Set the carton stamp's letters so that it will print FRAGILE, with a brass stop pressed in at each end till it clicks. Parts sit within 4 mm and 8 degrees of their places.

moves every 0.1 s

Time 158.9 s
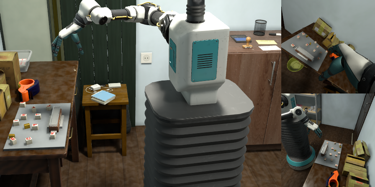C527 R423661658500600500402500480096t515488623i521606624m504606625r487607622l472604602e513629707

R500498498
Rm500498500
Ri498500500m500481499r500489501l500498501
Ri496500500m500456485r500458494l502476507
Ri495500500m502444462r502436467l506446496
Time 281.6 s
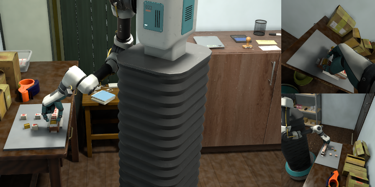C527 R409720615500600500400500492018t515524624i515570626m507544570r490542563l478540557e483667681

R509492500m500500502l501500501
R515496500501499499500m500500502r500499501
R516499500500499499500m500500502r500499501
R513501500500499500500l500499501
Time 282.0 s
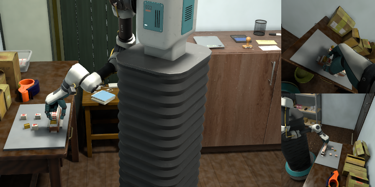C527 R413718615501600501400501490018t515524624i515570626m507544573r490541565l478540558e487667681

Rm500500502r500499501
R503500499
Rl501500501
hold
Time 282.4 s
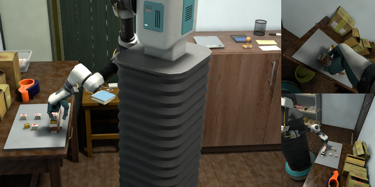C527 R415719616500600500401500490018t515524624i515570626m507544574r490540566l478539559e489666681

hold
R501500499
hold
R500501499
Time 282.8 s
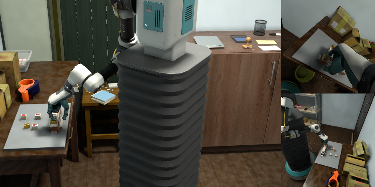C527 R415719616500600500401500490018t515524624i515570626m507544574r490540566l479539560e489666681

R500501499
R500503499
R501504500
R502508501
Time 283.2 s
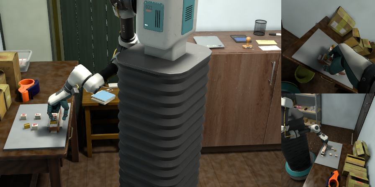C527 R414720616499600500401499490017t515524624i515570626m507544574r490540566l479539560e489666681

R503511502
R504514503
R504517505
R504519505
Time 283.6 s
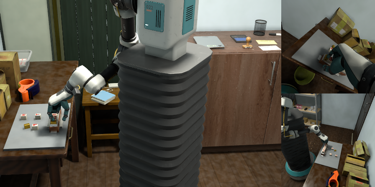C527 R414720616496600499401496489017t515524624i515569625m507544575r490540566l479539560e490666681

R505521505
R505521505
hold
R505521505
hold
Ri500502502
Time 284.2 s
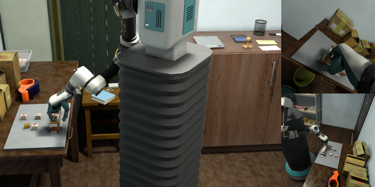C527 R414720616495600498401494489017t515524624i515569624m507544575r490540566l479539560e490666682

R505517504
R504510503
R502504501i500503502
R501498500
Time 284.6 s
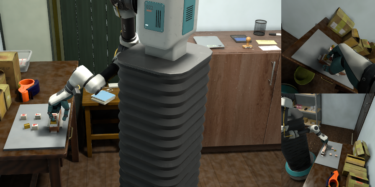C527 R415720616497600499401497489017t515524624i515569626m507544575r490540566l479539560e490666682

R498494498
R495493498i499502501
R491494497i499500500
R488496497i500498499
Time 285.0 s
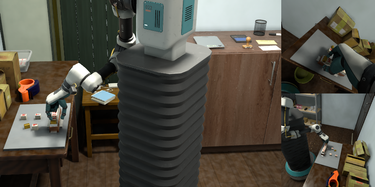C527 R412718616500600500401500490018t515524624i515571627m507544575r490540566l479539560e487666682

R487499497
R490501497
R495505498
R499508499
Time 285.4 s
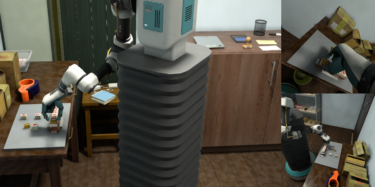C527 R409720615500600501401500490017t515524624i515570626m507544575r490540566l479539560e482666681

R501508499
R501507499
R500505499
hold
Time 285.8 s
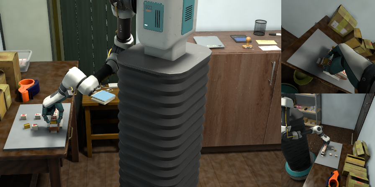C527 R409722615500600500401500490017t515524624i515570626m507544575r490540566l479539560e483667680

hold
hold
R501499499t500504500i500494500
hold
Rt500504500
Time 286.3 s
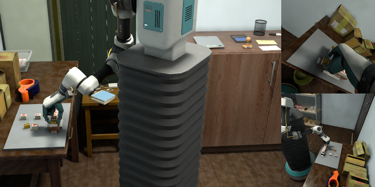C527 R409723615500600501401500490012t515527624i515566626m507544575r490540566l479539560e483667680

Rt500499500
Rt501509498i502488497m500500498r500500499l500500499
Rt502521493i504477491m500500497r500500497l500500497
Rt503529489i505470487m500500497
R501497498t502525490i504474488m500500497r500500497
R501495498t503525491i504474489m500500497r500500497l501501498
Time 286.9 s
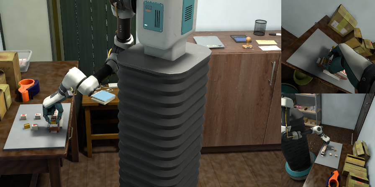C527 R409723615500600501401500490008t515530624i517563625m507544571r490540563l479539557e483667680

R500494498t502522492i503476490m500500497l501501498
R500493498t502519494i502479492m500500497r500500497l501501498
Rt502515496i503484495m500500497r500500497l500500498
Rt501511497i500487496m500500497l500500498
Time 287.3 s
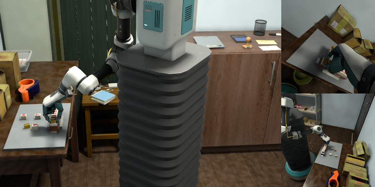C527 R409721615500600501401500490009t515530624i515563625m507544567r490540560l479541554e483667681

Rt502509498i502490497m500500497r500501497l500500498
Rt502506499i501492498m500500497l500501498
Rt502505499i501494499m500501498
Rt501503499i500496499m500500501r500502500l500500501
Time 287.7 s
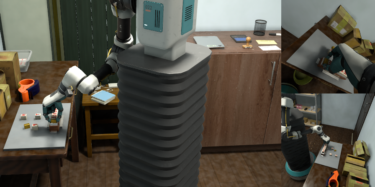C527 R409721615500600501401500490011t515528624i515563626m507544564r490541557l478541552e483667681

R501500498t501503499i500497499m500500503r500501502
R501502498t501502499m499499504r500500503l501499503
R500503498t502504499m499500504r500499503
R500502499t501507499i501492498m500500502
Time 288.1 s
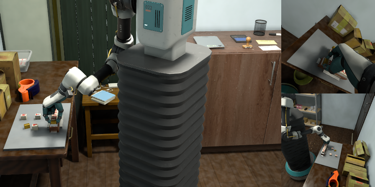C527 R409722615500600500401500490011t515528624i515564626m506543568r490541560l479540555e483667680

Rt501513497i502486496m500501500r499500500
Rt503521493i504479492m500501498r499501498l500500498
Ri504479492m500500497
Rt502518494i503481493m500500497r500501497
Rt501513497i501486496l500500499
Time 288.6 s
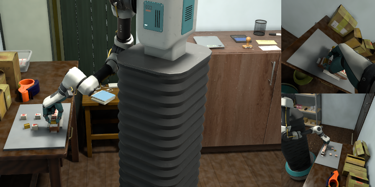C527 R409722615500600500401500490009t516530624i516563625m506544566r490542558l479540553e483667680

Rt500504499i500495499m500500501r500500501l500500501
Rt500499500i501501500
Rt500497500i501503500
Rt500495500i500505500
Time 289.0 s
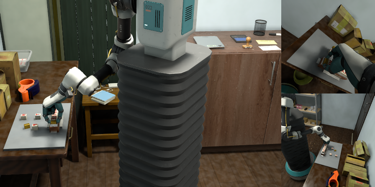C527 R409722615500600500401500490013t515527624i516566625m506544566r490542559l478540554e483667680

Rt500493500i500508500m500499503r500499503l500500502
Rt500495500i499506500m500500505r500498503l500500503
Rm500500506r500498504
Rm500500505r500499503
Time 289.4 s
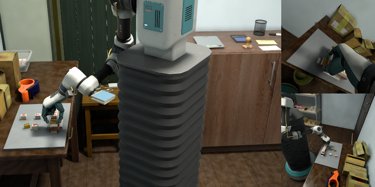C527 R409723615500600501401500490021t515522624i515572626m506544572r490540563l478540557e483667680

R500493499m500500502l500500502
R498487499501499500500m500500502r500500502
R484483502503494500500
R467486505505488501500r500501502l501499501
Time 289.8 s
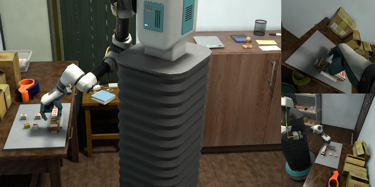C527 R406718616500600503401500485021t515521624i515572626m507543574r490540565l478540558e480666682

R452494508507482501500l501499501
R445503509508480502500
R447511509508481503500
R455515508507483503500
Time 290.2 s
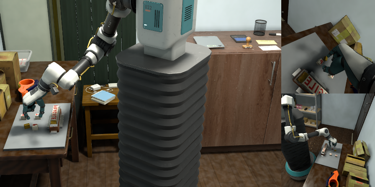C527 R385721619495599512408501461021t515521624i515572626m507543574r490540566l479539559e459659687

R468513506505488503500
R479508503503492502500
R490503501502496501500
hold
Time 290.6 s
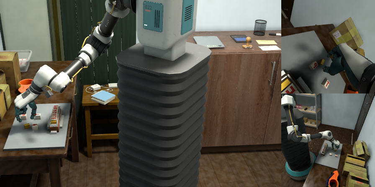C527 R377724621492598516412501452021t515521624i515572626m507543574r490540566l479539559e454658685

hold
R501499500
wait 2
R501503499500499501500
R501508499
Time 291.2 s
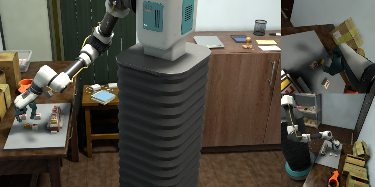C527 R377725621492598516413500451021t515521624i515572626m507543574r490540566l479539559e454658684

R501513499
R500514499499499500500
R500513499
R500509499
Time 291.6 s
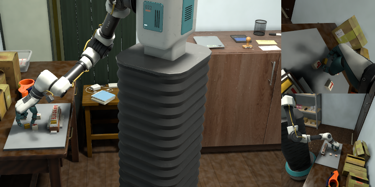C527 R377730621492599515413500451021t515521624i515572626m507543574r490540566l479539559e456660682

R501504499
hold
hold
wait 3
Rt500504501i500495500
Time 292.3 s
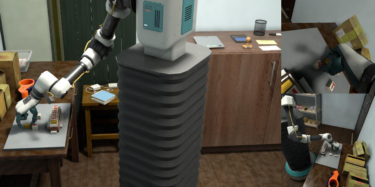C527 R377731621491599515413500451021t515522624i515572626m507543574r490540566l479539559e457661681

hold
Rt500504500i500494500
Rt500506500i500494500
Rt500508498i500493498r500500499
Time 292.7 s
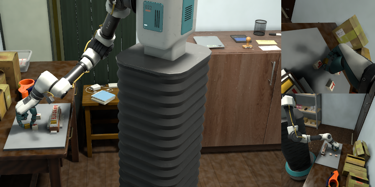C527 R377731621491599515413500451012t515527625i515565626m507543574r490540566l479539559e457661681

Rt502524492i504477492m500500497r500500497l500500498
Rt503529489i505472488l501500497
Rt503531487i505470486m500500497r500500497
R500495499t504535483i506465481m500500497r500500497l501501497
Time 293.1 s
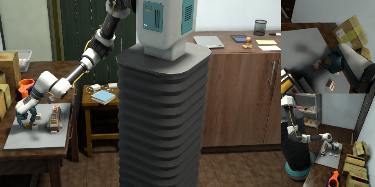C527 R377731621491599515413500451008t515531624i516563625m507544571r490540563l479539557e457661681

R500490499t504534484i506467483m500500497r500500497
R504480503501502500500t504530487i505469486m500500497r500500497l500500498
R511471510501504500500t504527489i505472488m500500497r500500497l500500498
R521467520500508500500t503522492i504477491m500500497l500500498
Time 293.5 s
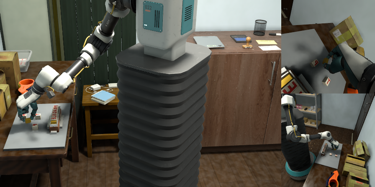C527 R379723624492598516411500454008t516531624i515564625m507544567r490540560l479540554e455657686

R532471530500513500500t502516495i503483494m500500497r500501497l500501498
R539478538500517499500t501512497i502487496m500500497l500501498
R542482541501518499500t501509497i502490497m500500497r500501498
R541487541501518499500t500508498i501492498m500501498r500501499l500501499
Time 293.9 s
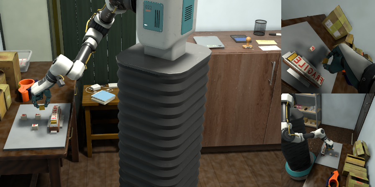C527 R394715639496598517404500473009t516530624i515564625m507544564r490541557l478541552e454642703

R538493538501517500500t501510497i502490497l500501499
R530499530500513500500t501516495i502484495r499502499
R521504520500509499500t502521493i503480493
R512504510501505499500t502523492i504478492
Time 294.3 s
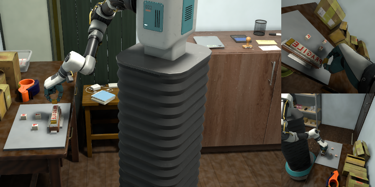C527 R404715650499599517401500489009t516530624i515563625m507545563r490543556l478542551e456632712

Ri504478491
Rt502524492i504477491
hold
hold
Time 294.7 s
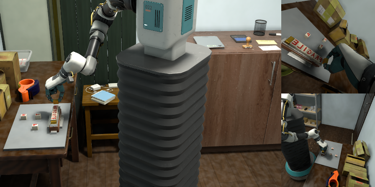C527 R405716650499598518400501490009t515530624i516563625m507545563r490543556l478542551e458633712

R500501499499499500500t502521493i503479493
R500503499t502519494i503481494
R500506499t502517494i503483494
R500507497t501514496i502486495
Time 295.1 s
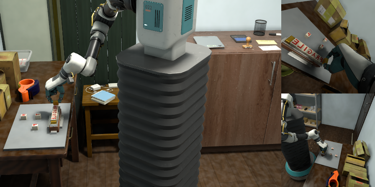C527 R405717650499599517401501489009t515530624i516563625m507545563r490543556l478542551e459634712

R500506497t501510498i501489497
R500504497i500490497
R500503498t502513497i502488497
R500503498t502511497i502489497
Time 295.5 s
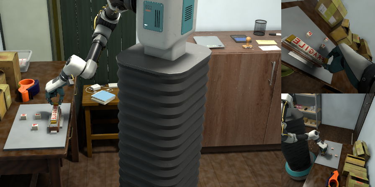C527 R405720650499599517401501489009t516530624i515564625m507545563r490543556l478542551e463638710

R500504498t501509498i501492498
R501505498t500506498i500494498
R501505498t500504499i500495499m500500501r500500501l501499501
R501504499t500503499i500496499m500500502r500499502l501499502
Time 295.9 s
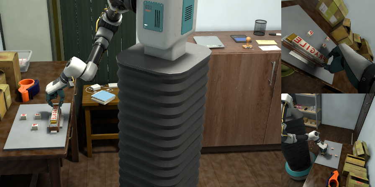C527 R405722650499599517401501489010t515529624i515564625m507545563r490543557l478542551e465641709

R500502499t501506499i501495499m500499503r500499503l501499503
Rt501509498i502491498m500500502r500499501l500500501
Rm499500500r500500499
Rm500501498r500501498l500501498
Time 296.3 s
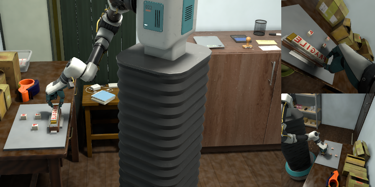C527 R405722650499599517401501489010t516529624i516564626m506544565r490542558l478541553e466641709

Rt500508498i500493498r500501498
Rt500504499i500496499m500500499r500500499l500500499
Rt501500500i501500500m500499501r500499501l500499501
Rt500498500i500502500
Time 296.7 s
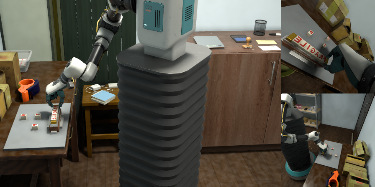C527 R405722650499599517401501489011t516528625i516565626m507544564r490542557l478541552e466641709

Rt500496500i500504500
Rt500495500i500505500m500500501
Rr500500501l500500501
R500499498t500498500i500502500m500500505r500500502
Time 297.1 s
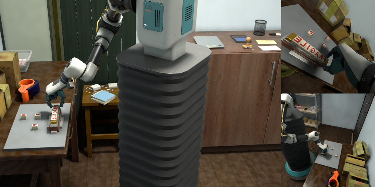C527 R405723650499599517401501489018t515524625i516570626m507544566r490542558l478541553e466641709

Rm500500506l500500502
R500497499499500500500i499500500m500500506r500497504l501498503
R500492499m500500505r500497504l501498504
R500488500497499500500m500500502l501500503
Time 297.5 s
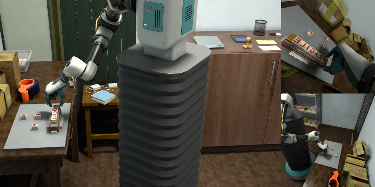C527 R404721650499599516401500489018t515523625i515570626m507544573r490539563l478539557e465640709

R502487500494499500500m499500502r500500502l500501503
R507490501492499499500l501500502
R513494501491500499500r500501501l500500501
R516498501492500499500r500501501l500499501
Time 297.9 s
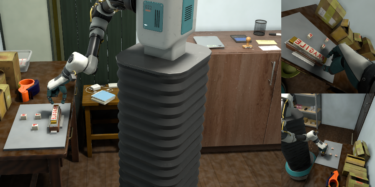C527 R407718650500600505401500489018t515523625i515570626m506543574r490539564l478540559e457628714

R514500501493500500500r500501501
R510501500r500501501
R505500500498500500500l501500500
Rr500500501
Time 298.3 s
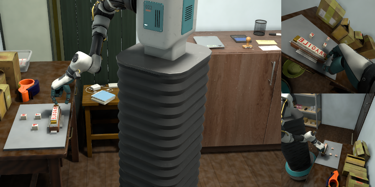C527 R411719651500600500401500488018t515523625i515570626m506543574r490540566l479539559e459626716

hold
hold
R499500498
R499501498
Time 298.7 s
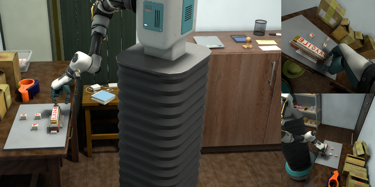C527 R410719651500600500401500488018t515523625i515570626m506543574r490540566l479539559e458625716

hold
R500502499
R500503499
R500504500
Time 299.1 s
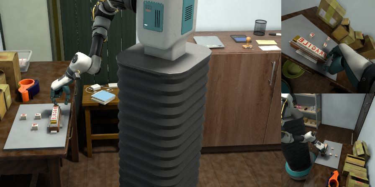C527 R410719650500600500401500488018t515523625i515570625m506543574r490540566l479539559e460627716

R501506502
R501508503
R501511504
R501513505
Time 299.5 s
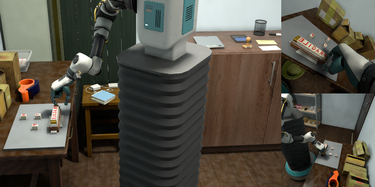C527 R410720650498600499401498488018t515523625i515569625m506544574r490540566l479539559e461628716

R501514506
R501515506
R501515506i500502501
hold
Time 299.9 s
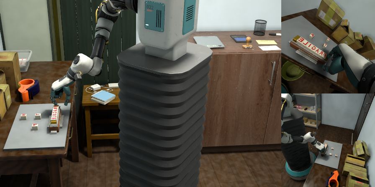C527 R410720651496600498401496487018t515523625i515569624m506544574r490540566l479539559e463629716

Ri500502502
Ri500503503
hold
R499500499500500500500t500499500i500505503
R499500499i500506503
